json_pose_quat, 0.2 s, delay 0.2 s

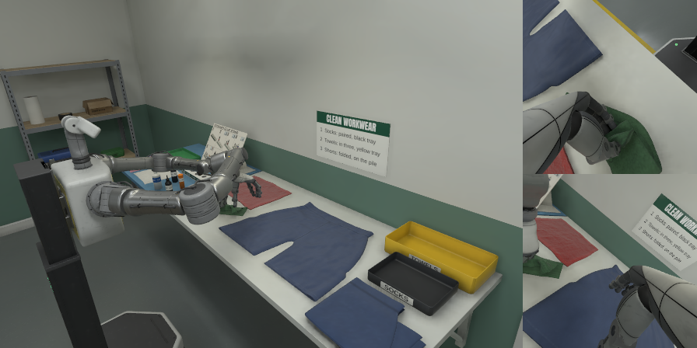R 580 -324 191, 0 0 -100, 100 8 0, 104, tips 9 -10 133, 25 111 135, 6 113 135, -12 113 132. L 612 7 46, 2 61 -79, 3 79 61, 22, tips 15 -32 135, 25 -70 135, 7 -70 136, -12 -70 131. Base. Camera -167 -1429 851, 56 73 -38, 78 -63 -6
{"right": {"position": [0.580, -0.324, 0.191], "rotation": [0.000, 0.678, 0.735, 0.003], "gripper": 0.104, "thumb": [0.009, -0.010, 0.133], "index": [0.025, 0.111, 0.135], "middle": [0.006, 0.113, 0.135], "ring": [-0.012, 0.113, 0.132]}, "left": {"position": [0.612, 0.007, 0.046], "rotation": [0.007, 0.017, 0.946, 0.323], "gripper": 0.022, "thumb": [0.015, -0.032, 0.135], "index": [0.025, -0.070, 0.135], "middle": [0.007, -0.070, 0.136], "ring": [-0.012, -0.070, 0.131]}, "base": [0.000, 0.000, 0.000]}

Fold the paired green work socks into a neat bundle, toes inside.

{"right": {"index": [0.025, 0.113, 0.135]}, "left": {"position": [0.613, 0.005, 0.047], "gripper": 0.034, "thumb": [0.015, -0.026, 0.135], "index": [0.025, -0.075, 0.135], "middle": [0.007, -0.075, 0.135], "ring": [-0.012, -0.077, 0.131]}}
